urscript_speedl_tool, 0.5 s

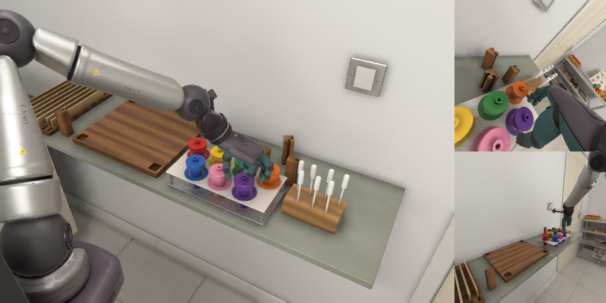R 40 651 713, 1 100 -2, 100 -1 -5, 67, tips 15 5 125, 24 87 126, 6 88 126, -10 41 58, -22 40 53. Base. Camera 762, 0 63 78, 100 1 0

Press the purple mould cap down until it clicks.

speedl(in_tool([0.010, 0.062, -0.027, -0.23, 0.06, -0.29]), a=5)
rq_move(75)
set_thumb([0.000, 0.003, 0.000])
set_index([0.000, 0.000, 0.000])
set_middle([0.000, 0.000, 0.000])
set_ring([0.000, 0.000, 0.006])
set_little([0.002, 0.000, 0.010])
set_base([0.000, 0.000, 0.000])
